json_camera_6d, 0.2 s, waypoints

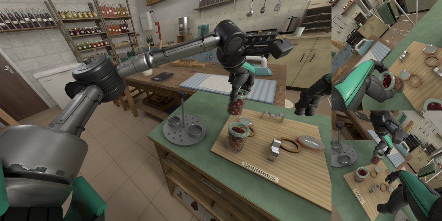R 291 24 207, 14 81 57, 29 -59 75, 70, tips 15 4 125, 24 89 126, 7 89 125, -10 40 66, -21 39 60. L 267 -56 405, 14 80 58, -81 43 -40, 46, tips 15 -17 124, 24 -78 125, 6 -78 125, -9 -41 57, -21 -40 52. Base. Camera 381, -14 -80 -58
{"right": {"position": [0.291, 0.024, 0.207], "rotation": [-0.946, -0.066, 0.319, 0.295, -0.586, 0.755], "gripper": 0.070, "thumb": [0.015, 0.004, 0.125], "index": [0.024, 0.089, 0.126], "middle": [0.007, 0.089, 0.125], "ring": [-0.010, 0.040, 0.066], "little": [-0.021, 0.039, 0.060]}, "left": {"position": [0.267, -0.056, 0.405], "rotation": [0.567, 0.415, -0.711, -0.811, 0.429, -0.397], "gripper": 0.046, "thumb": [0.015, -0.017, 0.124], "index": [0.024, -0.078, 0.125], "middle": [0.006, -0.078, 0.125], "ring": [-0.009, -0.041, 0.057], "little": [-0.021, -0.040, 0.052]}, "base": [0.000, 0.000, 0.000]}

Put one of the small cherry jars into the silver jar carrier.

{"right": {"position": [0.264, 0.021, 0.251], "rotation": [-0.946, -0.067, 0.319, 0.295, -0.590, 0.751], "gripper": 0.071, "thumb": [0.015, 0.004, 0.125], "index": [0.024, 0.090, 0.126], "middle": [0.007, 0.090, 0.125], "ring": [-0.010, 0.040, 0.067], "little": [-0.021, 0.039, 0.060]}, "left": {"position": [0.214, -0.064, 0.429], "rotation": [0.560, 0.415, -0.717, -0.816, 0.423, -0.393], "gripper": 0.032, "thumb": [0.018, -0.047, 0.117], "index": [0.022, -0.061, 0.122], "middle": [0.006, -0.061, 0.120], "ring": [-0.010, -0.042, 0.056], "little": [-0.021, -0.041, 0.052]}, "base": [0.000, 0.000, 0.000]}
